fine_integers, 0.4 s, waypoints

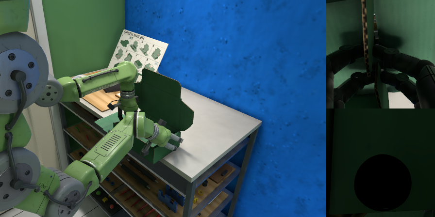R 627 -106 871, 77 3 -63, -1 100 3, 48, tips 18 -27 147, 18 37 147, -18 29 147, -18 -29 147. L 594 113 842, 1 -1 -100, 16 99 0, 0, tips 18 -5 140, 18 -18 142, -18 -8 139, -18 6 138. Base. Camera -6 -597 1459, 66 57 -49, 68 -73 6
62654,-10612,87148,47,22582,409,4849,1829,-2713,14701,1842,3736,14669,-1842,2912,14680,-1842,-2901,14672,59429,11327,84248,2459,31231,-77,0,1790,-458,14034,1842,-1790,14242,-1842,-813,13877,-1842,623,13769,0,0,0

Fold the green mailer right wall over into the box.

62883,-11024,85525,-13,23877,242,3830,1829,-1710,14699,1842,3647,14668,-1842,2100,14677,-1842,-2090,14669,59242,11417,83946,2495,31273,-25,0,1826,-1640,13247,1842,20,13500,-1842,247,13406,-1842,-298,13409,-9,-11,-4
